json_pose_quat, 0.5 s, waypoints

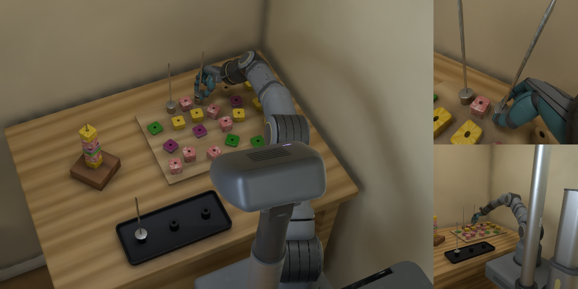R 677 -48 55, 0 50 -87, 100 0 0, 15, tips 13 19 104, 13 56 105, 5 38 53. Base. Camera -440 434 1368, 56 -27 -79, -41 -91 2
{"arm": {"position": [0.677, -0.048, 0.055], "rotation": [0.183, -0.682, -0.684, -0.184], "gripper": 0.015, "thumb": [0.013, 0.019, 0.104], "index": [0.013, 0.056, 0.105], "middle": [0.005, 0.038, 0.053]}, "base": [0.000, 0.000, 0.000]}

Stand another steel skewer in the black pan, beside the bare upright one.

{"arm": {"position": [0.642, -0.026, 0.105], "rotation": [0.188, -0.661, -0.704, -0.178], "gripper": 0.000, "thumb": [0.014, 0.030, 0.102], "index": [0.015, 0.045, 0.102]}}
